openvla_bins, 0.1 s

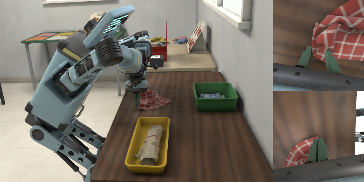R 5 65 1530, 6 93 36, -99 1 13, 2. L 37 -9 1724, 7 93 35, -12 36 -93, 36. Base. Camera 645, -6 -93 -35

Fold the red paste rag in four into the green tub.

128 128 128 128 128 128 7 127 130 126 128 128 128 85 128 128 128
